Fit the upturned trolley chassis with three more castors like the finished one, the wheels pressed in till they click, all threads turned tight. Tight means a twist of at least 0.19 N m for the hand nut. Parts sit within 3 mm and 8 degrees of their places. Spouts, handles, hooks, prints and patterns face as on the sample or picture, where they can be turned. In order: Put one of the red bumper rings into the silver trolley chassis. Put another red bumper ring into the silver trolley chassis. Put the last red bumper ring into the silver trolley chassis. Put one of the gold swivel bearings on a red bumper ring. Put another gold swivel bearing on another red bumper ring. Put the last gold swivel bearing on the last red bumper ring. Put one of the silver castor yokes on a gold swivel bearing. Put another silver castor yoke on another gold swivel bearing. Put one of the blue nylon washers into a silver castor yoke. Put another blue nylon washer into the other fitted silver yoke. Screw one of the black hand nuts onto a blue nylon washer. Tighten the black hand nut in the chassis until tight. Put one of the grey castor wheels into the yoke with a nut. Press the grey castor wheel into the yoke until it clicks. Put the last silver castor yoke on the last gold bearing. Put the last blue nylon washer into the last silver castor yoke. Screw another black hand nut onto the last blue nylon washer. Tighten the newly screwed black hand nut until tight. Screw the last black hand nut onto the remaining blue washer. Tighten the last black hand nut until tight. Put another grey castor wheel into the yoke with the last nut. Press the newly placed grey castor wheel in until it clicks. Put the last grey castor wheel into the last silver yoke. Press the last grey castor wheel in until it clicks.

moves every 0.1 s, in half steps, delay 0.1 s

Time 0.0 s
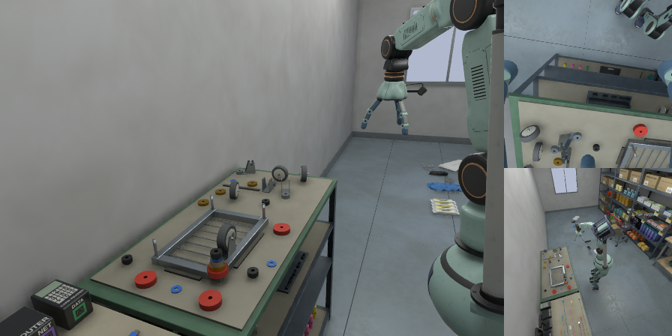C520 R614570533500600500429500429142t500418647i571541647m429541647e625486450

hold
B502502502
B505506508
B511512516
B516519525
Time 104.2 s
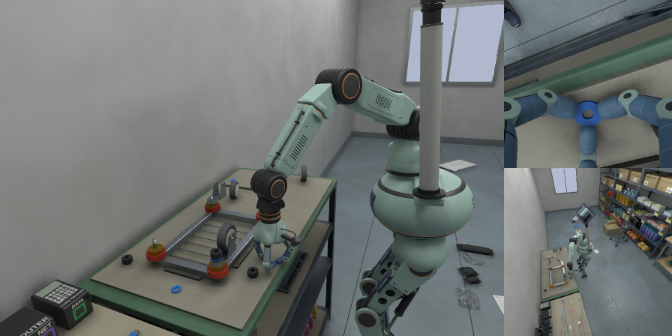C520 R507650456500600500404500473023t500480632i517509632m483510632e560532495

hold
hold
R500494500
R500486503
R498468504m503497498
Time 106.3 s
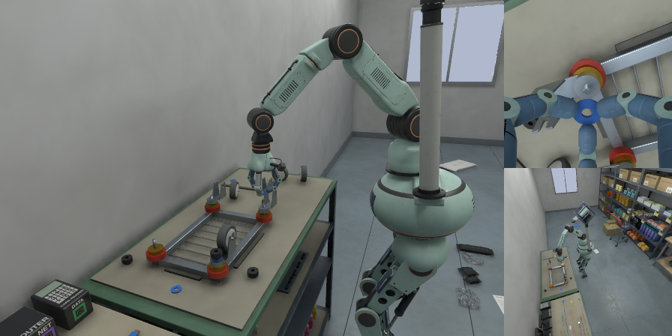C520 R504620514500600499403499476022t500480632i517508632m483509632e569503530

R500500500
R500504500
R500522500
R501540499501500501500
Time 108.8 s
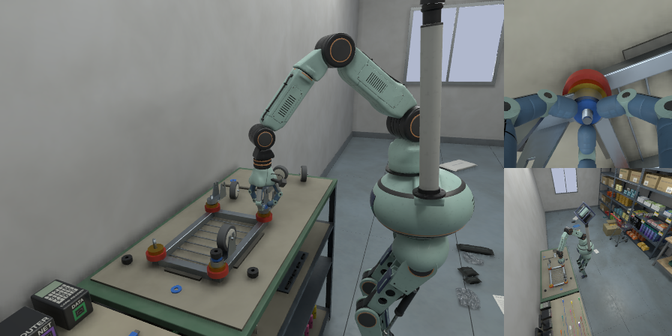C520 R504633514499600500403499476022t500480632i517508632m483509633e564509529

R500494500t500496500i503502500m497502500
R500476500t500494500i505503500m495503500
R500452503t500493500i507504500m493504500
R497426511500502500500i505504500m495504500
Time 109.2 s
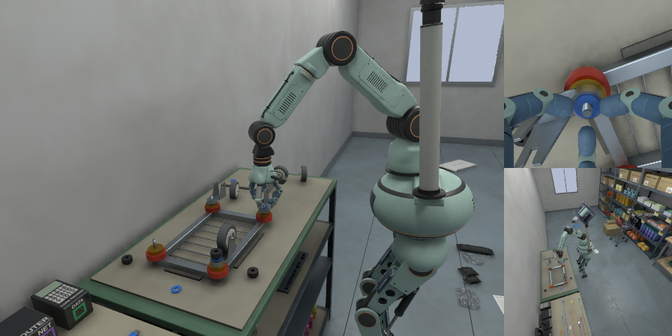C520 R504629514498600500403498476031t500476632i520510632m480511633e565507529

R490414528500506500500
R481436559500512500500
R470468588501516499500
R465494603500520497500
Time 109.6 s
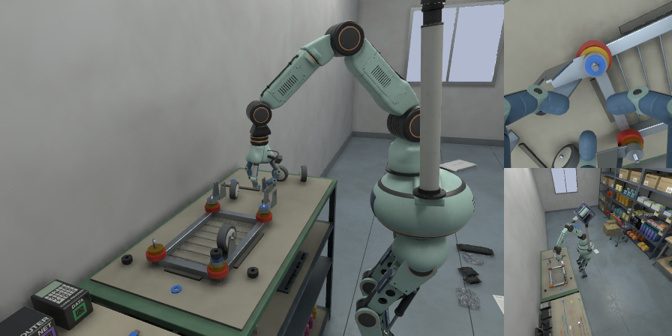C520 R501614523498600500402498482040t500472632i524514632m476514633e571501533

R465508603500520500500
R466516602500520500500
R466518602500520500500
R466520605500520500500
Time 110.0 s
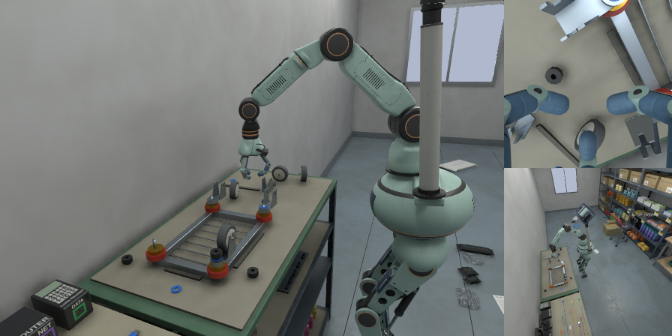C520 R494616546499600499400499497040t500472632i524514632m476514633e567504543

R466518602503518500500
R466518602503518500500
R468520604501520501500
R468520601501520501500
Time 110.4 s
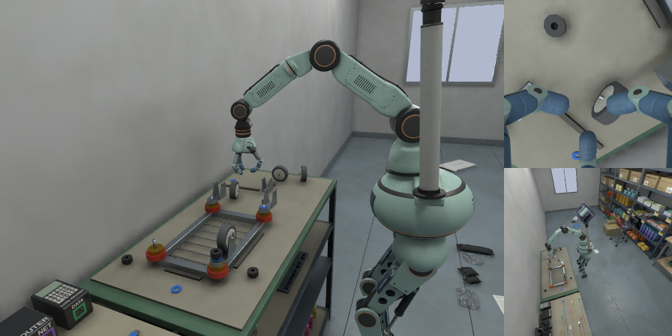C520 R487620568500600500401500511040t500472632i524514632m476514633e561513553

R468520601500520500500
R468528601500518500500
R468536598501518501500
R468542595501518501500
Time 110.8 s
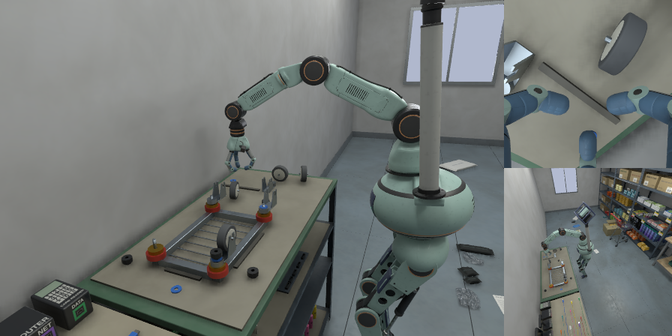C520 R480625591500600499403500525040t500472632i524514632m476514633e556525564

R470544594501518501500
R470546594503518500500
R470544588501516501500
R476536571503514506500
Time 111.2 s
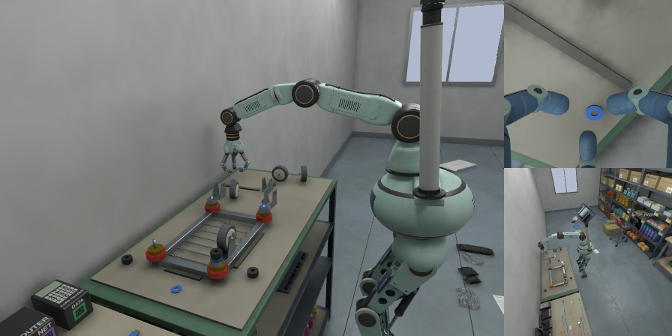C520 R474634611500600500408501538040t500472632i524514632m476514633e550546575

R482526555507510510500
R489512532505506509500
R495504513
hold
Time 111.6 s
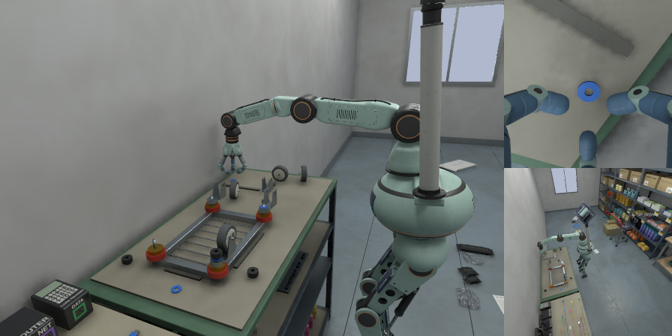C520 R471639621496600502410495544040t500472632i524514632m476514633e550562581

hold
hold
hold
R497504500501500501500t500506500i496498500m505497500
R496508501501500504500
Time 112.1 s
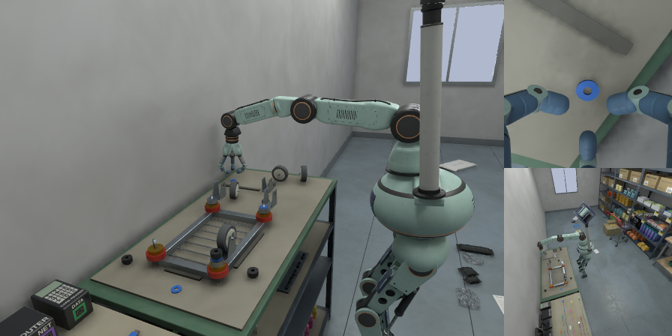C520 R471639621496600502410495544040t500472632i524514632m476514633e550562581

R494512500501500504500i496498500
R496512501501500504500t500503500i496498500m505497500
R496512501501500504500i496498500m505497500
R494512503503500503500t500502500i496498500
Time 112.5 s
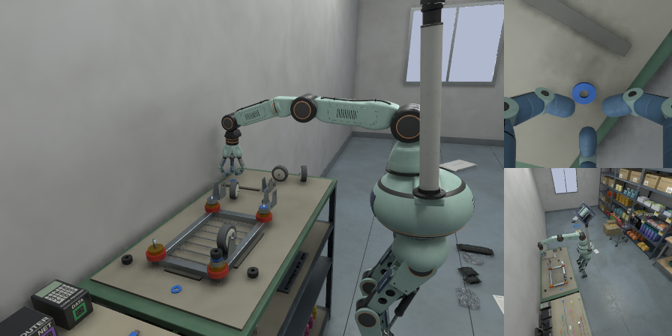C520 R470642621493600503411492544029t500478632i520511632m481511633e550561581

R496514501503500503500t500503500i496497500m505497500
R496514501501500504500t500504500i496497500m505497500
R497512500501500504500t500504500i496497500m505497500
R497512500t500504500i496498500m505497500
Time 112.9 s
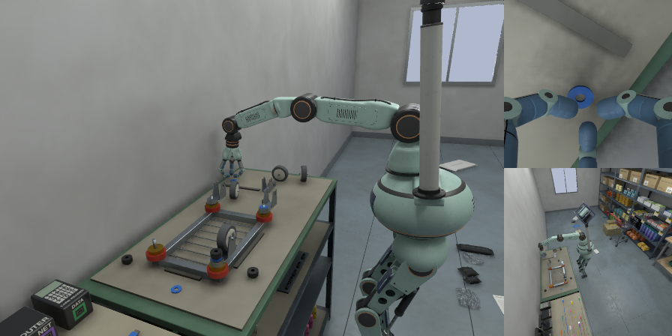C520 R469644622490599505411489544018t500482633i515508633m487508633e550561581

R497514500t500504500i496498500m505497500
R500520500t500504500i496498500m505497500
R500516500t500505500i496498500m505497499
R500512500t500505500i496498500
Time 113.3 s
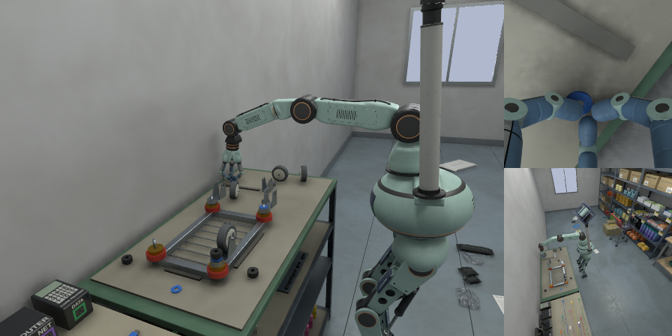C520 R468648622489599505411488544007t500487633i511506633m493504633e550563580

Rt500505500i496498500
Rt500505500i495497500m502499500
Rt500505500
Rt500502498i496498497m504498497
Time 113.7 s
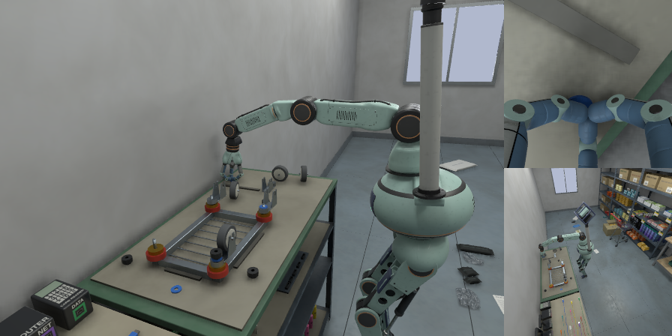C520 R468649622489599505411488544000t500492633i508504634m494503633e550564581

R503504500t500505497i493496495m507496495
R510504496t500507495i490494492m510494492
R517504492
R522504491
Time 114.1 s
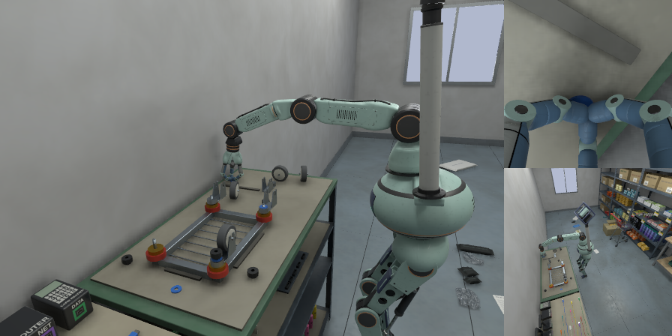C520 R469649621489599505411488544000t500493633i507504634m494503634e550561580

R522504491i491495493
R513504493
R506504497
R501504499
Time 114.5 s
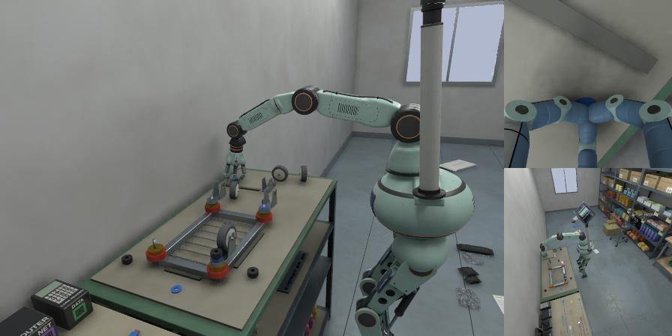C520 R473649620489599505411488544000t500493633i507504633m494503633e551553580

hold
R500500500t500505496
R500496500t500499498i497498496m503499496
R500492500t500488500i509505498m491506498
